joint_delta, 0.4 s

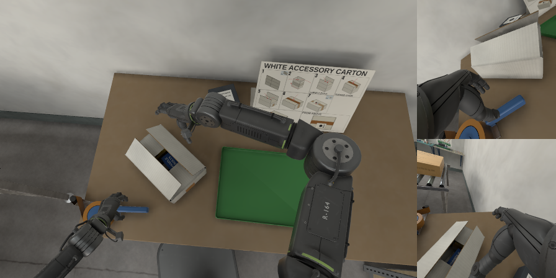R joints 77 40 -92 94 86 -39 24, 538 -42 328, -22 30 -93, 81 59 0, 81, tips 13 -31 89, 18 110 90, 4 111 91, -10 111 88, -26 105 70. L joints -10 52 -38 121 8 -46 51, 345 187 135, -3 -14 -99, -98 19 0, 46, tips 12 -10 105, 18 -68 105, 3 -69 106, -10 -68 102, -23 -70 92. Torso joints 899. Base. Camera 237 -105 1066, 32 -5 -95, -17 -99 0

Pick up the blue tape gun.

Rt500500500i500500500m500500500r500500500l500500499 L503452479399472570481499t499500500i500500500m500500500r500500500l500500500 B500500500
